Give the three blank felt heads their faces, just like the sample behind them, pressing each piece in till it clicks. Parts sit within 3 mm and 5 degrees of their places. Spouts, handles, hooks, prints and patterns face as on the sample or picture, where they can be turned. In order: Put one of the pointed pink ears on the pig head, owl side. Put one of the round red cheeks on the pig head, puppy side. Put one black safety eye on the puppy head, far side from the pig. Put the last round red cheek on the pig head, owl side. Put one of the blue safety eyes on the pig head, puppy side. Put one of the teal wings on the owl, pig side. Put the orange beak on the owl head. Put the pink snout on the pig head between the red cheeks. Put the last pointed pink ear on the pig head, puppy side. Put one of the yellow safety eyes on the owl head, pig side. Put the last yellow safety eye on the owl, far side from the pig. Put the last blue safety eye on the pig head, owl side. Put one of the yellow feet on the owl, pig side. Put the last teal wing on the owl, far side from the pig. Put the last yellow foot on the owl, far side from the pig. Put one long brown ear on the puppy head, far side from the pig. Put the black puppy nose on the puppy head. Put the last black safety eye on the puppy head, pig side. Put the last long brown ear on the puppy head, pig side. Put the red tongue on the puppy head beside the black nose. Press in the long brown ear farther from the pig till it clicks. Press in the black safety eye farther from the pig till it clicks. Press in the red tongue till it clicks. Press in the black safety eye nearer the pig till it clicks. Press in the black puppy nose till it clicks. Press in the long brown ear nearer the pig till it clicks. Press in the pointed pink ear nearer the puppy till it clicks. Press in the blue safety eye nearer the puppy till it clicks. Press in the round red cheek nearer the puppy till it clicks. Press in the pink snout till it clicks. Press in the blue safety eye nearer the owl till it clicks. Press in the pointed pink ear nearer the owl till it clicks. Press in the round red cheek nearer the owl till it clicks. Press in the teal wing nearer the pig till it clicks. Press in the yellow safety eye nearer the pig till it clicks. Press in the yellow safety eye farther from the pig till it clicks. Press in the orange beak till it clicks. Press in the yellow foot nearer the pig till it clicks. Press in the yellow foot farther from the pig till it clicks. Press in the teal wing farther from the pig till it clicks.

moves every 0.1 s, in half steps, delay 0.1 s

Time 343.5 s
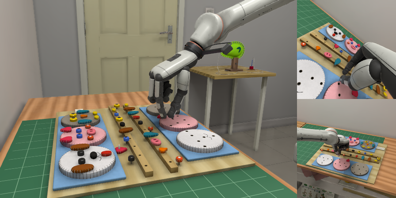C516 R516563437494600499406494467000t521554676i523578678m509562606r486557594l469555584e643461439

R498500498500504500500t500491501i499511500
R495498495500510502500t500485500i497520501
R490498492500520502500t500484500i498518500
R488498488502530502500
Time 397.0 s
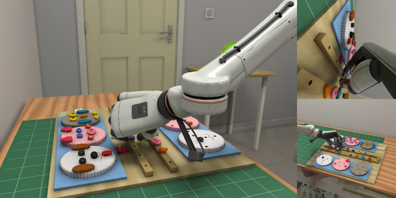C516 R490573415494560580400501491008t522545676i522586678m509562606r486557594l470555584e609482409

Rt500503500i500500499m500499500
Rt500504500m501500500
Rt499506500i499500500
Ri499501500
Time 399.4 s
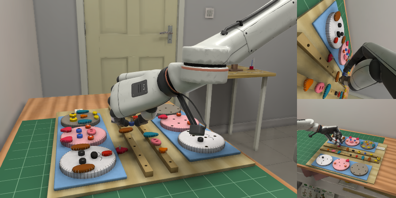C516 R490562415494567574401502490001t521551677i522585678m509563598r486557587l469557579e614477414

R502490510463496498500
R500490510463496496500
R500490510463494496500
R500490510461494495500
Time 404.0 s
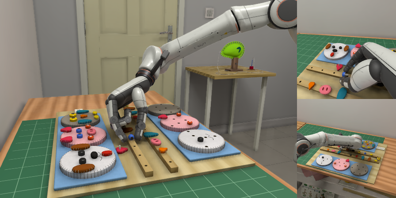C516 R489573418519578441405500469010t521546676i522590678m509563598r486558587l469557578e600487450

Rt501492500i500505500m499500503r500498504l500500502
Rm499500503r500500503l500500502
Rt500496500m499500503r500500503l500500502
Rm500500503l501500502
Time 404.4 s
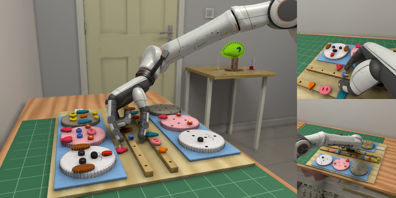C516 R489573418519578441405500469021t522538676i522597678m509563602r486557591l469557581e600487449

Rt499496501r500500502l501500502
Rm500500502
Rt499496501m500499502l500499502
hold
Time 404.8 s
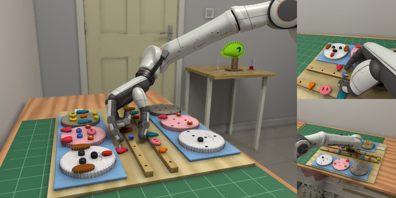C516 R489573418519578441405500469022t522537677i522598678m509562604r486557593l470556583e600487450

R502498500502500502500m500500501
R502498500507500503500
R504496497511500504500l501500500
R505496493521500506500t499496500
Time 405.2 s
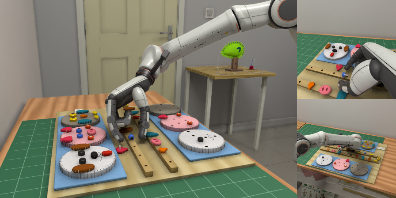C516 R489573418518580443405500469023t522536677i522598678m509562605r486557594l469555584e601486448

R505494491530498509500t498496500
R504492489535498512500
R504492489537498512500
R504492489537498512500t499499501
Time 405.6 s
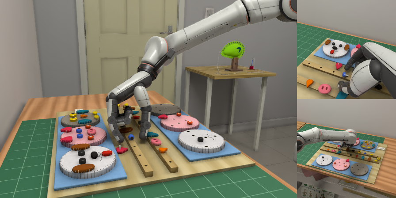C516 R489573417513592463405500468025t521533677i522598678m509562605r486557594l470556584e607479442

R504494489537498512500t500501500
R506494489537498514500t501502500
R506494487537500514500t501503500
R504496487537500512500t501502500
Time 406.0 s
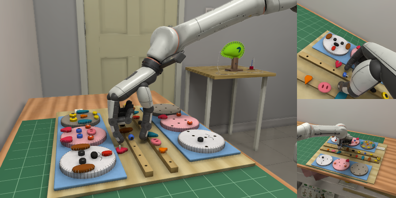C516 R489573417504599490405501467025t521534677i522598678m509562605r486557594l470556584e614474436

R504498489537498512500
R504498489537498512500
R506498489537498512500
R504500489535498512500
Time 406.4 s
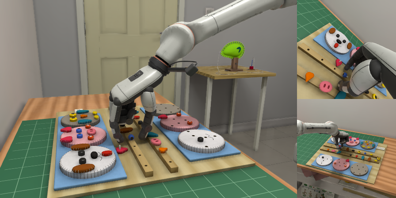C516 R489573416495599517406501467023t521536677i522598678m509562605r486557594l470556584e618471430

R505500491533498513500
R505502491532498511500
R505502491532498511500
R505504493532500511500
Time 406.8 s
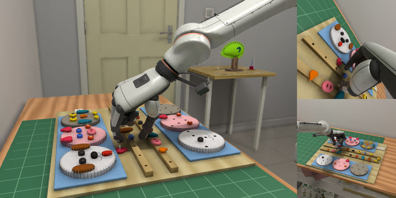C516 R490572415487592537406501465023t521536677i522598678m509562605r486557594l470556584e620471427

R505504493535500512500
R505506493537500514500
R505506493537498514500
R503506495535498512500
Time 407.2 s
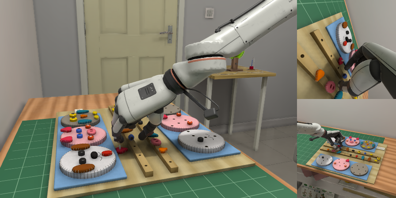C516 R490573414478576561406501465023t521536677i522598678m509562605r486557594l470556584e620472420

R504504497528500511500
R504504497522500508500
R502502498515500505500
R502500500509500503500
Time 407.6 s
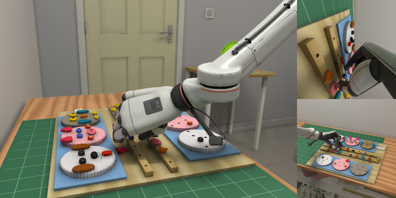C516 R490573414472562574407501464023t521536677i522598678m509562605r486557594l470556584e618474416

R502500502504500501500
hold
hold
hold
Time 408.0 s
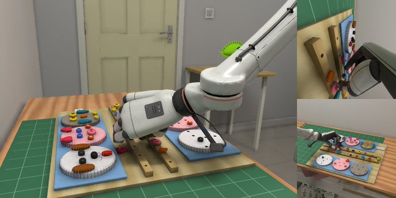C516 R490573414472559575407501464023t521536677i522598678m509562605r486557594l470556584e617474415

hold
hold
R503498504
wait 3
Rt500506500i500494500
hold
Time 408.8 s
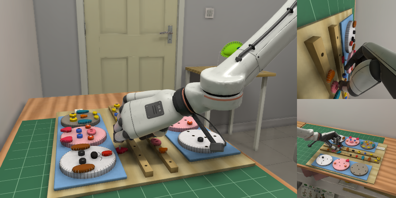C516 R490573414472559575407501464022t522537677i522597678m509562605r486557594l470556584e617474415

Ri500494500
Rt500505500i500494500
Rt500505500i500494500
Rt500505500i500494500
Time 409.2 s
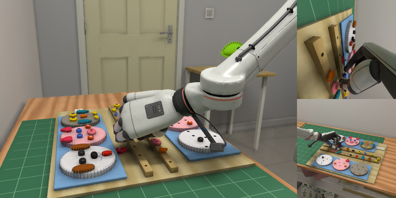C516 R490573414472559575407501464010t522544677i522589679m509562605r486557594l470556584e617474415

Rt500505500i501494500
Rt500505500i501494500
Rt500505500i501494500
Rt500502500i500498500
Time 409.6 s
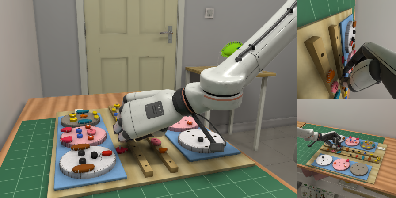C516 R490573414472559575407501464003t522549677i523583679m509562606r486557594l470556584e617474415

Rt500504498i500495498m500500498r500500499l500500499
Rm500500496r500501496l500501497
R502496502t500506498i501492498m500499495r500500496l501500496
R502492502t500506499i501493499m500500495r500500496l501501496
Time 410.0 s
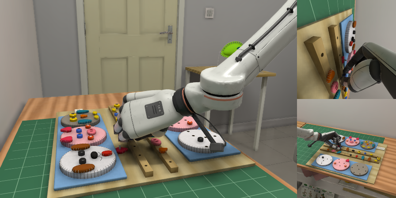C516 R490573414472559575407501464002t522549676i522583678m509562603r486557591l470556582e617474415

R500490502m500500496r500501497
R500488502m500500497r500501497l500501498
R500482500
R502472500
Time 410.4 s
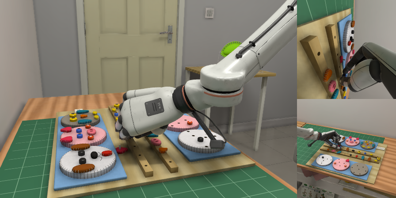C516 R490570414472559575407501464002t521549677i522581679m509562598r486558587l470557579e618474416

R502470502
R502476502
R500486502
hold
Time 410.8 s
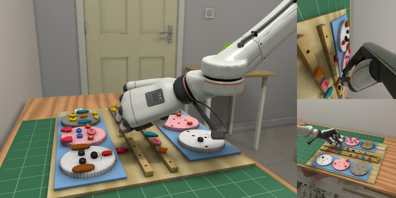C516 R490565414472559575407501464002t521549677i522581679m509562598r486558587l470557578e620472417

hold
hold
R507486503
R512474508498500498500
R513474514487500494500
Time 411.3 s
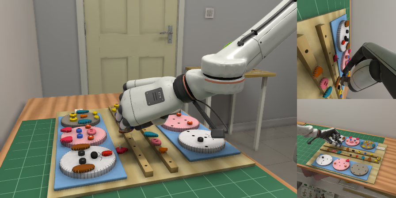C516 R491564415472559575407501464002t521549677i522581679m509562598r486558587l470557578e622471418

R516482522476502490500
R521486527469502487500
R526490530465502488500
R526490532463502488500
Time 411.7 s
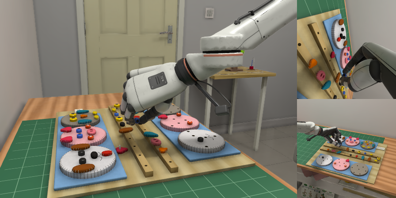C516 R495561419478574563407502464002t521549677i522581679m509562598r486558587l470557578e629466425

R526492534465502488500
R526494532467502487500
R526494530467502487500
R524494530470502489500
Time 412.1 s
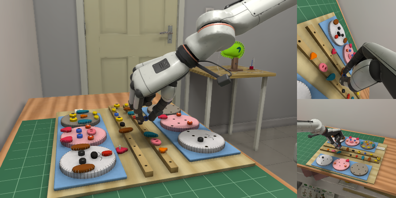C516 R501561424485589543406501465002t521549677i522581679m509562598r486558587l470557578e635464431

R524496530470502489500
R526496532467502487500
R526496534467502487500
R528498534465502486500
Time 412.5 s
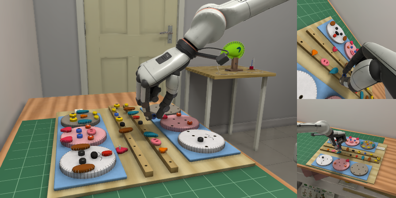C516 R506561429493597524406501466002t521549677i522581679m509562598r486558587l470557578e637463434

R529498536463502486500
R529498538463502486500
R529500536463500486500
R530502535463500486500
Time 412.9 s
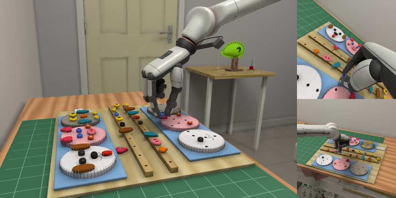C516 R512561435502600498406501467002t521549677i522581679m509562598r486558587l470557578e637463439

R530504535463502486500t502506499m500500499r499501499
R530502535463502486500
R529504536463502486500
R528506534465502488500
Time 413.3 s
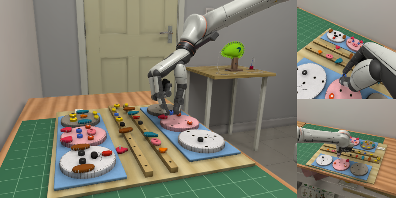C516 R520561442511594467405500468002t522549677i523581679m509562597r486558586l470557578e632465448

R525512528469500487500
R520514521476500490500
R512520510489500494500
R507520503
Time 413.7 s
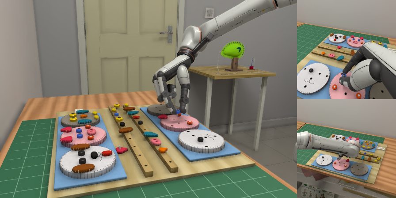C516 R524562446517585450405500468002t522549677i523581679m509562597r486558586l470557578e628468453

R502512500
R502504500
hold
hold
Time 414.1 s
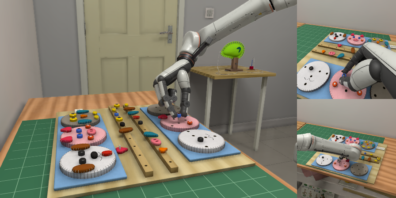C516 R525565447518584449405501468002t522549677i523581679m509562597r486558586l470557578e627469454

hold
hold
R502506498498500500500
R502512498
R502514498498500498500
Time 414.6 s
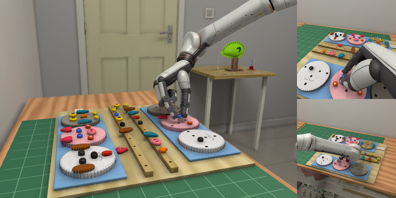C516 R525567446518584448405501468002t522549677i523581679m509562597r486558586l470557578e626469454

R502508500
R502508500
R502506500
hold
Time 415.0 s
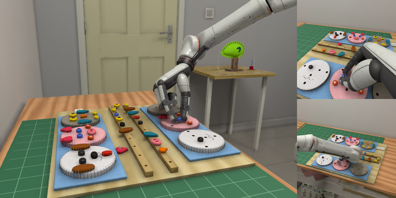C516 R525569446519583448405501468002t522549677i523581679m509562597r486558586l470557578e625470454

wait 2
Rt500503499i500497499
Rt501500500i500499500
Rt500499500i500501500
Rt500499500i500502500
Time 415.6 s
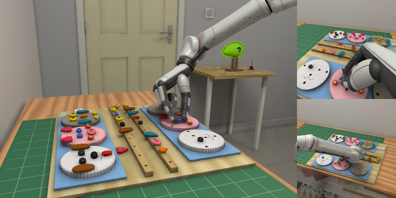C516 R525569446519583448405501468003t522548678i522582679m509562597r486558586l470557578e625470455

Rt500498500i500503500
Rt500497500i500503500
Rt500496499i499506499m500500503r500500503l500499502
Rt499499499i499504499
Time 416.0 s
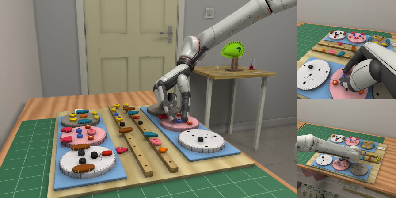C516 R525569446519583448405501468007t522545678i523584679m509562597r486558586l470557578e625470455

Rt499501499i499502499m500500503l500500502
Rm500500503r500500503l501500502
Rt500502500m500500503r500500503l501500502
Rm500500503r500500503l500500502
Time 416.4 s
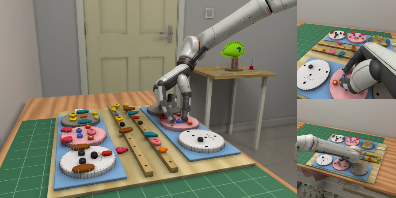C516 R525569446519583448405501468008t521545677i522587678m509562602r486558591l470556582e625470455

Rm499500503r500500502l500500502
Rr500499502
Rl501499501
R500490498t500494500i500506500m500500501l501499501
R497476496t500488500i499511500
R492468489505506503500t500487500i500513500
